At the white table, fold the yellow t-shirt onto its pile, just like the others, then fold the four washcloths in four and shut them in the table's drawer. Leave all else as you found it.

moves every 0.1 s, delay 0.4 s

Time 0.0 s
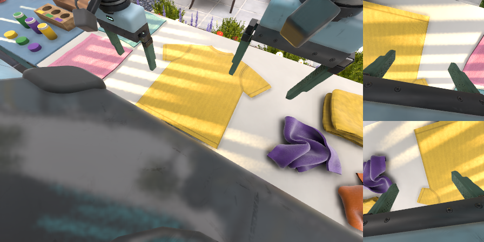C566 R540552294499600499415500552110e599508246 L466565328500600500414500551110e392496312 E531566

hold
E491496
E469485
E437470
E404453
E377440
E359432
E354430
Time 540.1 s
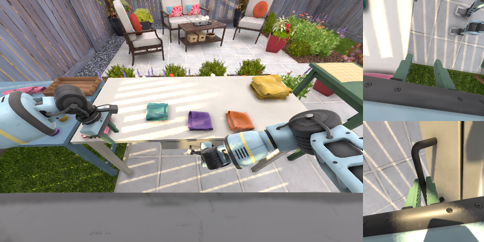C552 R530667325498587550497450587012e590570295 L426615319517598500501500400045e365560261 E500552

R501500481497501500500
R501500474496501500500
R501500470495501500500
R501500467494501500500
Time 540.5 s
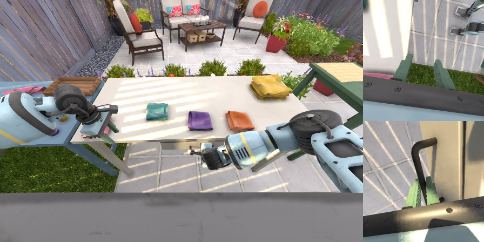C552 R530667323498587550497450587012e590569295 L426615319517598500501500400045e365560261 E500552

R501500468494501501500
R501500468495501501500
R502500467495501500500e503502498
R502500466494501500500e502502498
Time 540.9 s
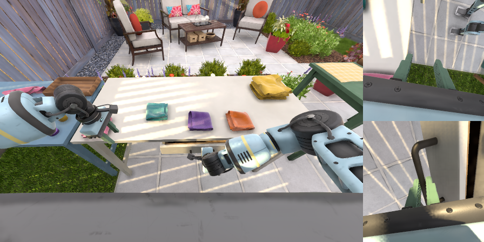C552 R530667315499589546497454589012e591570295 L426615319517598500501500400045e365560261 E500552

R501500467494501500500e502503498
R501501467495501500500e502505497
R501501467495501501500e503505497
R501501467494501501500
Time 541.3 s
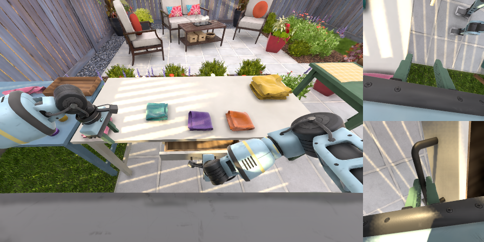C552 R531667305499591542497458591012e592571294 L426615319517598500501500400045e365560261 E500552

R501501467494501500500
R501501471494501500500
R501501477
R501501484
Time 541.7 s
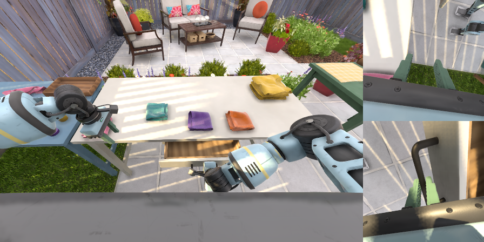C552 R531667295499593538497462592012e592573293 L426615319517598500501500400045e365560261 E500552

hold
hold
hold
R501501487496501501500
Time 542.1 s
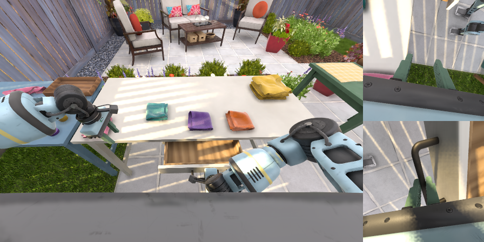C552 R531667289499594535497465594012e593575292 L426615319517598500501500400045e365560261 E500552

R501501483
R501501478495501500500
R501501475495501500500
R501501474494501500500
R501501474494501501500
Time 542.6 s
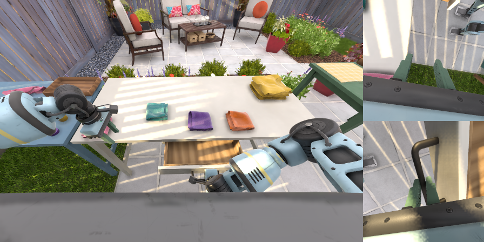C552 R531667287499594534497466594012e593575292 L426615319517598500501500400045e365560261 E500552

R501501475494501501500e500504498
R501501474e499504499
R501502473494500500500
R501502474494501500500
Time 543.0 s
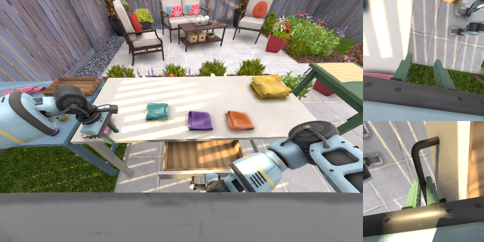C552 R531667280500595530497470595012e593577291 L426615319517598500501500400045e365560261 E500552

R501502477495501500500
R501502481495501501500
R501502485
hold
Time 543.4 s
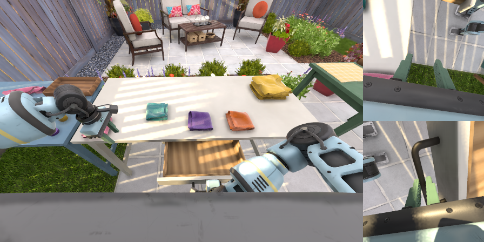C552 R531667273500596527497473596012e592579290 L426615319517598500501500400045e365560261 E500552

hold
hold
R501502485496501500500
R501502480
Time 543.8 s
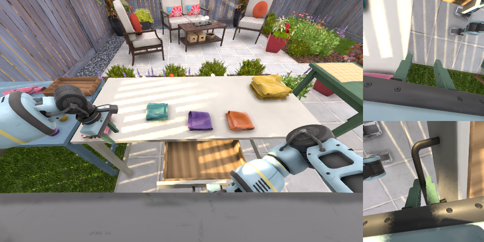C552 R531667271499597525497475597012e592579290 L426615319517598500501500400045e365560261 E500552

R501502476495501500500
R501502477
R501502483
R501502488
hold
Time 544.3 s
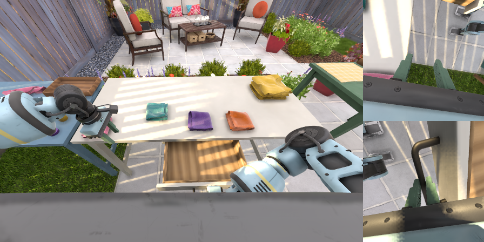C552 R532667267500597524497476597012e592581289 L426615319517598500501500400045e365560261 E500552

hold
R501502485496501501500
R501502480495501501500
R501502477
R501502478495501500500
R501502482
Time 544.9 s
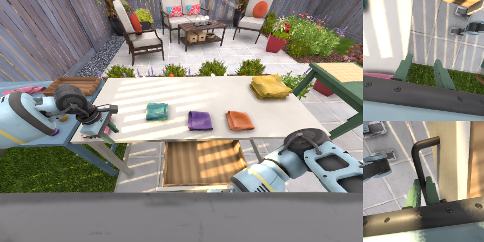C552 R532667265500597523497477597012e592582288 L426615319517598500501500400045e365560261 E500552

hold
hold
hold
R501502485496501501500e499502499
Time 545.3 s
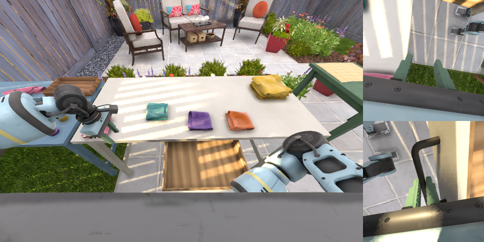C552 R532667259500598520497480598012e592585287 L426615319517598500501500400045e365560261 E500552

R501502480
R501502477495501501500
R501502478
R501502483496501500500
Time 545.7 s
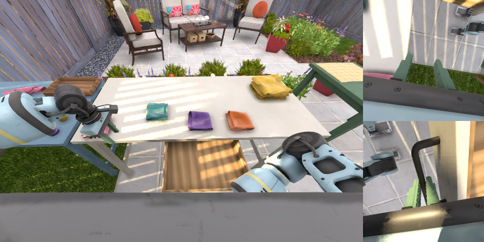C552 R532667258500598520497480598012e591585287 L426615319517599500501500400045e365560261 E500552

hold
hold
R500502495497501501510
R500501498497501501518
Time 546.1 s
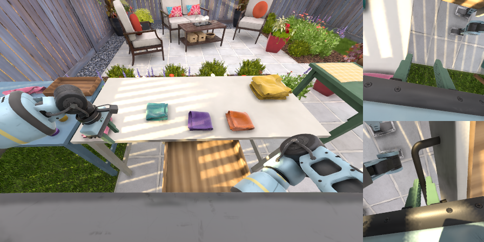C552 R532667253500598518497482598012e590587286 L426615319517598500501500400045e365560261 E500552

R500501500
R500498501498500500500
R496487499496500500500
R492476498494500500500
R491472498492500499500
